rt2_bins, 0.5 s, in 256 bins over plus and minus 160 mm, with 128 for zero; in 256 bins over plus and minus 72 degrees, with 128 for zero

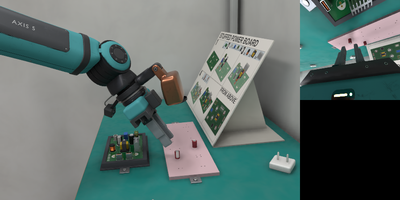R 699 56 62, 45 -32 -83, 58 81 0, 25. Camera 429 -478 344, 38 88 -29, 90 -42 -8

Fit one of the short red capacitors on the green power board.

0 132 126 126 128 128 127 197
